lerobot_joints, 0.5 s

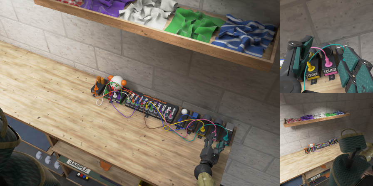R joints 130 94 25 107 -40 29 158, 728 -686 1007, 98 -15 -14, -20 -83 -53, 60. Torso joints 733. Camera -117 -545 2249, 63 22 -75, 33 -95 0
{"j1.pos": 129.6, "j2.pos": 94.1, "j3.pos": 24.5, "j4.pos": 107.0, "j5.pos": -39.6, "j6.pos": 29.0, "j7.pos": 158.1, "grip.pos": 54, "t1.pos": 733.1}

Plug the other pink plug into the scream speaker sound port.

{"j1.pos": 117.8, "j2.pos": 103.5, "j3.pos": 46.1, "j4.pos": 110.5, "j5.pos": -18.5, "j6.pos": 12.3, "j7.pos": 139.5, "grip.pos": 54, "t1.pos": 732.4}
